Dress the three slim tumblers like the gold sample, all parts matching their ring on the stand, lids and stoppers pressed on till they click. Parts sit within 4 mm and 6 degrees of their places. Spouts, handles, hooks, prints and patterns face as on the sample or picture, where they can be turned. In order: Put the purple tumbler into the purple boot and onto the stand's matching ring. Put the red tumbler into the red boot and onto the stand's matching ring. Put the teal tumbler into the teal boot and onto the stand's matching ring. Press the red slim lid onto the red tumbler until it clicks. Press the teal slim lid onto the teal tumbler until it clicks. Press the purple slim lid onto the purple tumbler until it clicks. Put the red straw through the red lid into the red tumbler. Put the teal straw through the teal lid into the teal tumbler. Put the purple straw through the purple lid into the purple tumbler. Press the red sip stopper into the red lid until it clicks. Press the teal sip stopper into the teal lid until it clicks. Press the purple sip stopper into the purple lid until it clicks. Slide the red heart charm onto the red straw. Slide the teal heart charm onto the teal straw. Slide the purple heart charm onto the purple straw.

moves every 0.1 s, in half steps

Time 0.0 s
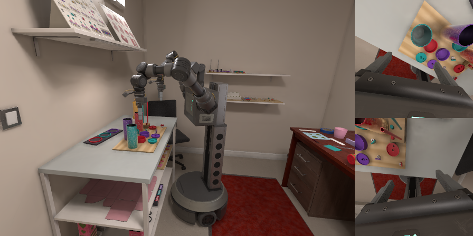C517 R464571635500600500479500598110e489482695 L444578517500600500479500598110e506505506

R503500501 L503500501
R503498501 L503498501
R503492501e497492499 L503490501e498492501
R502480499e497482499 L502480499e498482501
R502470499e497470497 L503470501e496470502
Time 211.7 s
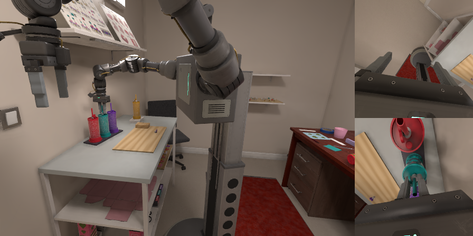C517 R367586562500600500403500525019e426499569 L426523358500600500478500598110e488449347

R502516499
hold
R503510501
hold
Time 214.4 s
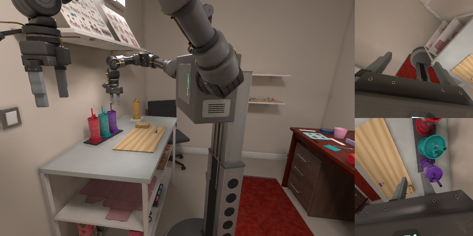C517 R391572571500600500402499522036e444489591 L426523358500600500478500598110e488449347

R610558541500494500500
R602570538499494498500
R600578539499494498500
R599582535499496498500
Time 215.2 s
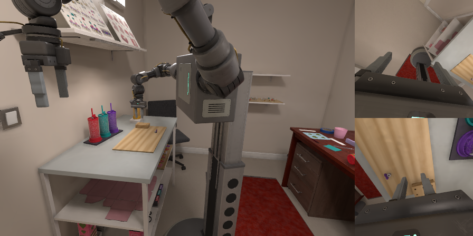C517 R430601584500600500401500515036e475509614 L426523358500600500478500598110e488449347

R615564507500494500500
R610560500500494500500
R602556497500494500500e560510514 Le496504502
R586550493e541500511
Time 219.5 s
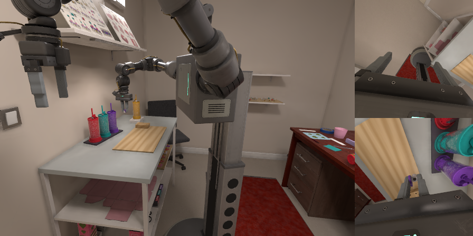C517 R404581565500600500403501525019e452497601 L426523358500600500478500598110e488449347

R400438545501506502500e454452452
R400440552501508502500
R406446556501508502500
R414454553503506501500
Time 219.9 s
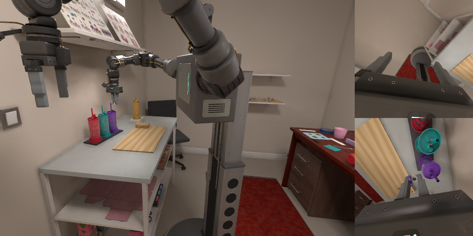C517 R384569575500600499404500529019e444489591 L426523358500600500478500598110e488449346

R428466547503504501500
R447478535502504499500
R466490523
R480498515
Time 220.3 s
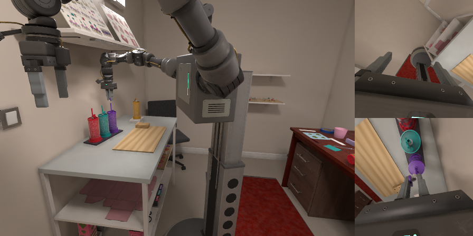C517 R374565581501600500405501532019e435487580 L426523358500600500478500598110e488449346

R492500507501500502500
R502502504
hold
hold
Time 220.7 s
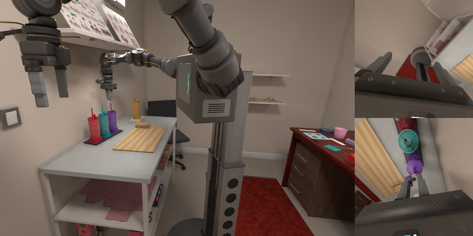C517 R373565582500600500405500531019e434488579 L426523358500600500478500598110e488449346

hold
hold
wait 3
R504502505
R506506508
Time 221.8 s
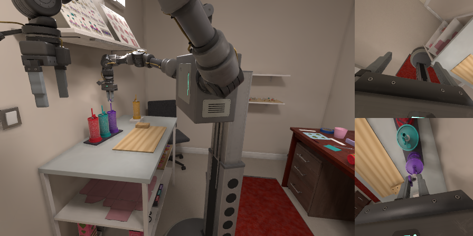C517 R374568584500600500405500531019e435489581 L426523358500600500478500598110e488449346

R502510499
R502508499
R502508499
R503508501
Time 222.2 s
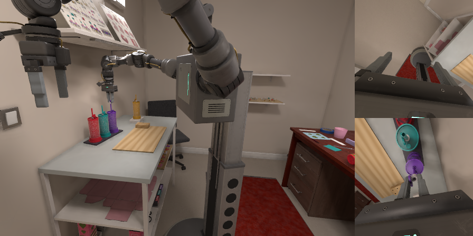C517 R374570584500600500405500531019e435490581 L426523358500600500478500598110e488449346

R503506501
hold
hold
R502518499
R502538499
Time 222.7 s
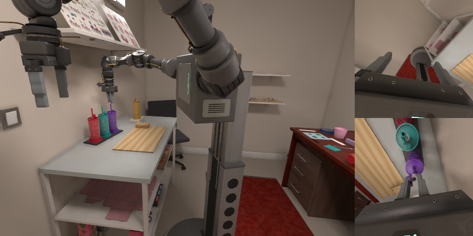C517 R374571584500600500405500531019e435491581 L426523358500600500478500598110e488449346

R503558501
R503566501
R503564501
R503554501
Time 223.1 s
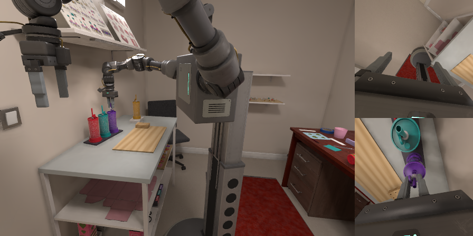C517 R374582584500600500405500532019e434497582 L426523358500600500478500598110e488449346

R502538499
R502526499
R502514499
hold
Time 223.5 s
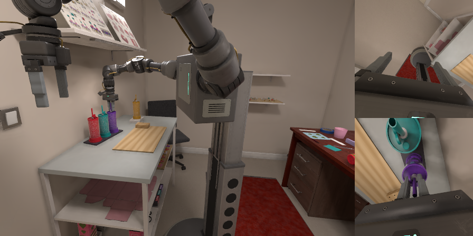C517 R374587584500600500405499532019e434500582 L426523358500600500478500598110e488449346

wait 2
R503506501
R503504501
R503502501
R502502499499500498513
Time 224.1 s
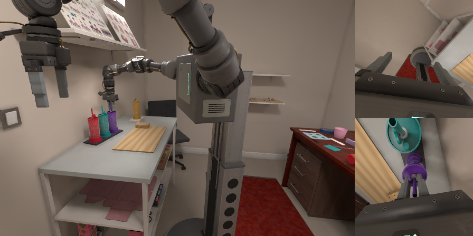C517 R374587584500600500405500532019e434500582 L426523358500600500478500598110e488449346

hold
R502502499500500500500
hold
hold
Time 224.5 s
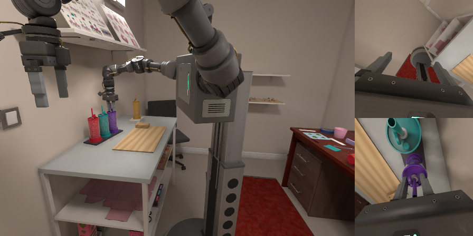C517 R374587584500600500405500532032e434500582 L426523358500600500478500598110e488449346

hold
hold
R501480493
R501464480e495474489
R498462458
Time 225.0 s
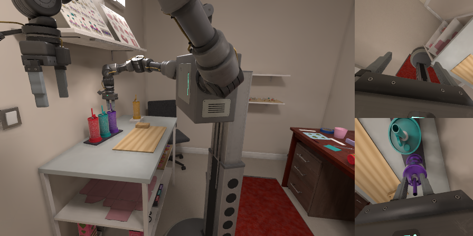C517 R374584583500600500405500532032e434498581 L426523358500600500478500598110e488449347

R498474436
R505482418
R516480411
R537474422
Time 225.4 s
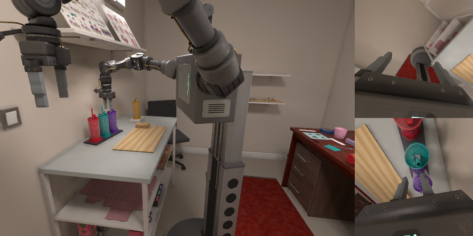C517 R374579568500600500405500532032e433494580 L426523358500600500478500598110e488449347

R560468445e527474528
R583466477e546468548
R598466501e560472562
R594472518e563488565
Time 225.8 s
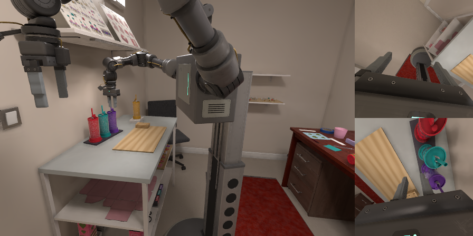C517 R388573561499600501405499532032e441489588 L426523358500600500478500598110e488449347

R579480524e554498553
R556486520e538498534
R538490513e525494520
R519494505
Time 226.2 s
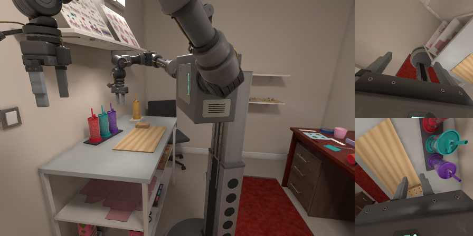C517 R400570565499600500405499532032e450488597 L426523358500600500478500598110e488449347

R510498503
hold
hold
hold
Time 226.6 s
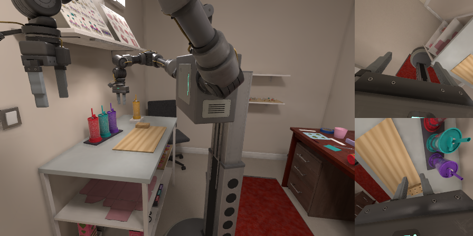C517 R401569565500600500405500532032e451488597 L426523358500600500478500598110e488449347

hold
hold
hold
hold
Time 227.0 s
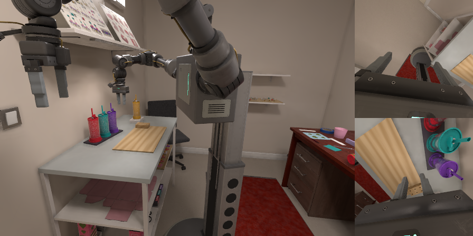C517 R401569565500600500405500532032e451488597 L426523358500600500478500598110e488449347

hold
hold
hold
hold
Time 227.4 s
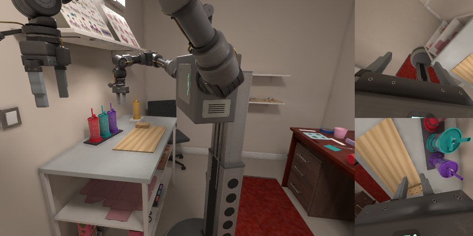C517 R401569565500600500405500532032e451488597 L426523358500600500478500598110e488449347

done
